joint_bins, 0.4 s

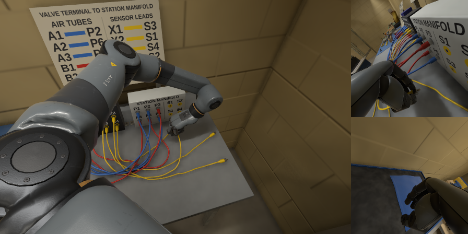R joints 101 128 -95 130 -108 103 -75, 348 -452 316, -1 1 -100, 3 -100 -1, 23, tips 17 27 123, 25 66 124, 6 66 125, -13 40 67. L joints 76 52 -104 70 -86 97 -3, 490 301 56, -1 11 -99, 81 -58 -7, 8, tips 16 -34 123, 24 -57 125, 6 -59 124, -14 -42 57. Torso joints 757. Base. Head 35 48. Camera 115 45 650, 55 38 -74, 57 -82 0

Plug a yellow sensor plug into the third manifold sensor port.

128 128 128 128 128 128 128 59 128 128 128 128 128 128 128 128 128 128 128 128 128 127 127 111 125 128 110 0 128 128 128 128 128 128 128 128 128 128 128 128 128 128 128 128 128 128
